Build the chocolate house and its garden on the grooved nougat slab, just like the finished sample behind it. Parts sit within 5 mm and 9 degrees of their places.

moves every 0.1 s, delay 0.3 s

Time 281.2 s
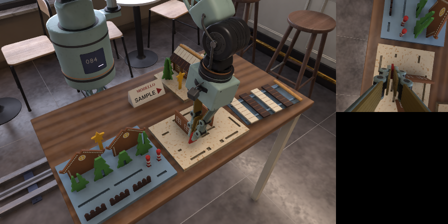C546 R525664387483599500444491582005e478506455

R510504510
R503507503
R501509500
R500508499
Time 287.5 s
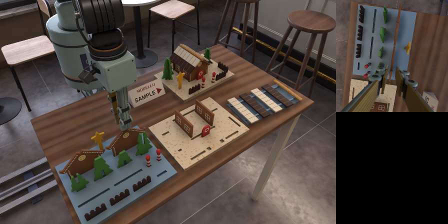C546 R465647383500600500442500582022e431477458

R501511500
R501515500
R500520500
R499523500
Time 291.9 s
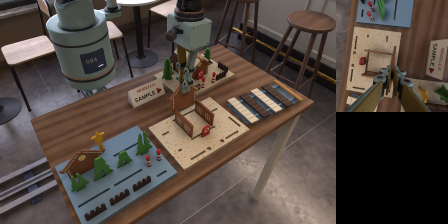C546 R515651425498599489443507582006e464475484

R500504499
hold
hold
hold
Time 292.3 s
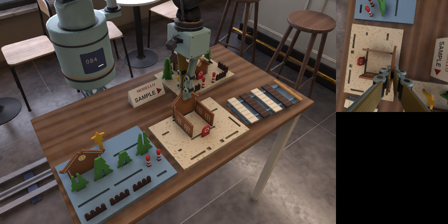C546 R515656424499599488444509582006e465477482

R500500501
R500502501
R500504501
R499505501
R499503502
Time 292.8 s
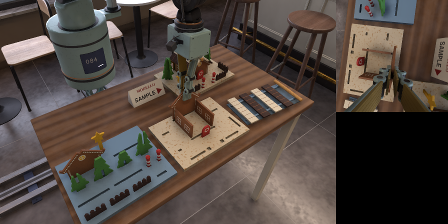C546 R516656424499599488444509582006e465477482

R500502502
R502501501
R502501500502500500500
R501501497504500500500
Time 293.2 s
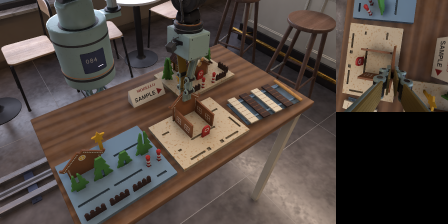C546 R515658425499599488444509582006e466478482

R500503496506500499500
R500504495506500499500
R500504496505500499500
R500504496504500499500
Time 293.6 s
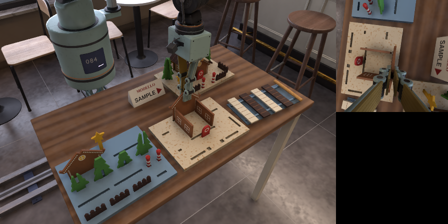C546 R516658424498600492444506582006e466479479

R499504497502500499500
hold
hold
R500500500
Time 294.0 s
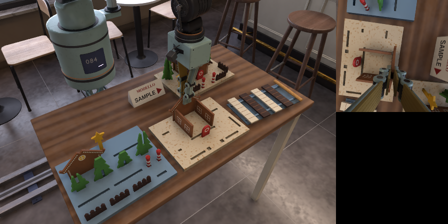C546 R516660423499600500444500583006e466482474

hold
hold
R500500500500500500516
hold
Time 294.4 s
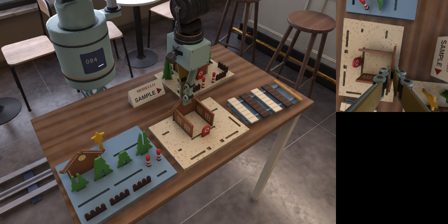C546 R516660422500600500444500583006e466482474

hold
hold
hold
hold
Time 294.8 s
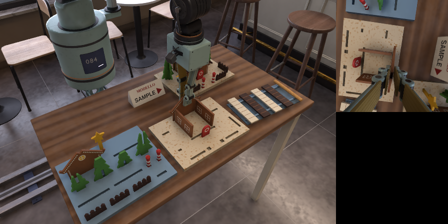C546 R516660422500600500444500583022e466482474

R500497500
R500492500
R500483500
R500476500
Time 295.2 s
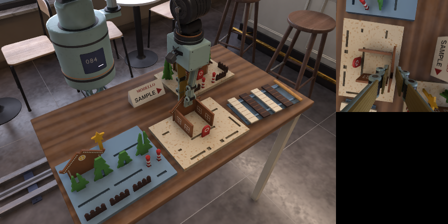C546 R516660422500600500444500583022e466482474

R499471499
R497471498
R491477492
R482485486
